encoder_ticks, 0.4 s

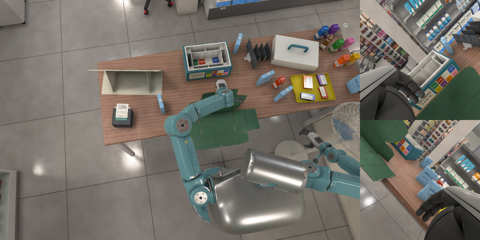R joints 66 123 -112 129 90 3 -19, 250 -460 914, 17 3 -98, 97 17 18, 60, tips 15 9 124, 21 84 125, 4 84 126. L joints 121 14 -114 93 71 -61 84, 564 17 1087, 7 -1 -100, -99 8 -7, 50, tips 15 -15 124, 21 -79 125, 4 -79 126. Torso joints 333. Base. Camera 73 323 2278, 29 -5 -96, -16 -99 0
2804,3449,778,3518,3075,2084,1830,60,15,9,124,21,84,125,4,84,126,3426,2205,747,3111,2859,1358,3002,50,15,-15,124,21,-79,125,4,-79,126,333,0,0,2048

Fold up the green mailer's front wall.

2804,3448,778,3517,3084,2084,1821,60,15,9,124,21,83,126,4,85,125,3459,2208,758,3109,2902,1347,2976,50,15,-15,124,22,-79,125,5,-80,125,334,0,0,2048
